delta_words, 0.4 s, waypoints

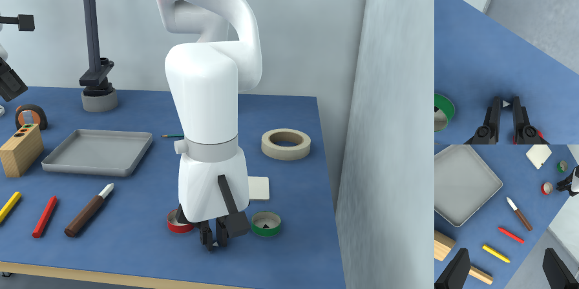R -365 240 677, 50 87 -5, 53 -35 -77, 89. L -14 426 513, 0 100 0, -93 0 -36, 17. Camera 454, -1 46 89, 100 2 0

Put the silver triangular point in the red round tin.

L left 3 down 5 near 2
